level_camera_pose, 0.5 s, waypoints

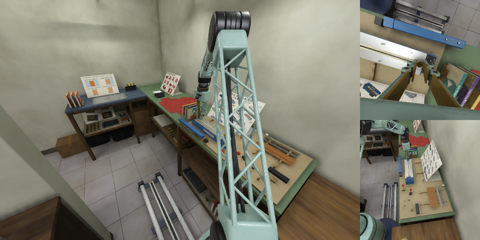R 177 542 932, -1 100 -1, -67 0 74, 22. Base. Camera 648, 0 53 85, 100 0 0
R544636483499600499433500574022 B500500500

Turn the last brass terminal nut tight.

R542635479500600500433500575022 B500500501
